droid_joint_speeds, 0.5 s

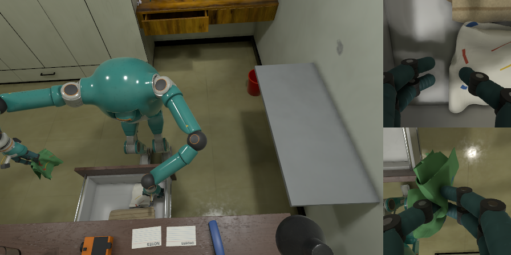R joints 110 102 -51 110 -68 108 -49, 432 -367 970, -1 0 -100, -1 -100 1, 0, tips 0 -13 144, 12 0 145, -12 1 145. L joints 102 54 -88 94 -97 65 -25, 524 121 620, 0 -8 -100, -1 -100 8, 28, tips 0 23 145, 12 -22 146, -12 -22 147. Torso joints 322. Base. Camera 858 371 1840, -53 -1 -85, 5 100 -5

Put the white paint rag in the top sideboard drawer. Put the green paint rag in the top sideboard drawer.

[0.00, 0.00, 0.00, 0.00, 0.00, 0.00, 0.00, 1.00, 0.000, 0.000, 0.000, 0.000, 0.000, 0.000, 0.000, 0.000, 0.000, 0.14, 0.01, -0.03, 0.05, 0.06, 0.12, 0.07, 0.78, 0.000, 0.000, 0.000, 0.000, 0.000, 0.000, 0.000, 0.000, 0.000, 0.000, 0.000, 0.000, 0.000]
